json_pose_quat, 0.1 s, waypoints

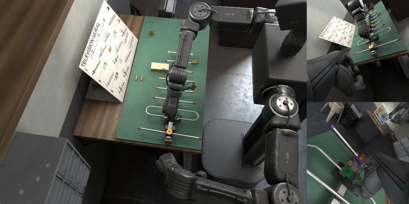R 449 165 72, 14 0 -99, 0 100 0, 4, tips 14 27 91, 16 49 92, 5 38 52, -9 35 47, -18 35 43. L 423 433 189, 0 0 -100, -51 86 0, 3, tips 15 -28 91, 15 -51 92, 5 -37 62, -9 -34 56, -18 -33 50. Base. Camera 419 700 1122, 10 -49 -87, -99 -16 -2
{"right": {"position": [0.449, 0.165, 0.072], "rotation": [0.070, 0.002, 0.998, -0.001], "gripper": 0.004, "thumb": [0.014, 0.027, 0.091], "index": [0.016, 0.049, 0.092], "middle": [0.005, 0.038, 0.052], "ring": [-0.009, 0.035, 0.047], "little": [-0.018, 0.035, 0.043]}, "left": {"position": [0.423, 0.433, 0.189], "rotation": [0.001, 0.262, -0.965, 0.001], "gripper": 0.003, "thumb": [0.015, -0.028, 0.091], "index": [0.015, -0.051, 0.092], "middle": [0.005, -0.037, 0.062], "ring": [-0.009, -0.034, 0.056], "little": [-0.018, -0.033, 0.050]}, "base": [0.000, 0.000, 0.000]}

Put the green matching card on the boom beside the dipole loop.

{"right": {"position": [0.450, 0.166, 0.070], "rotation": [0.073, 0.041, 0.997, -0.002], "gripper": 0.000, "thumb": [0.015, 0.034, 0.087], "index": [0.017, 0.041, 0.088], "ring": [-0.008, 0.035, 0.047], "little": [-0.018, 0.035, 0.042]}, "left": {"thumb": [0.015, -0.029, 0.091], "index": [0.015, -0.052, 0.092], "middle": [0.006, -0.037, 0.061]}, "base": [0.000, 0.000, -0.001]}
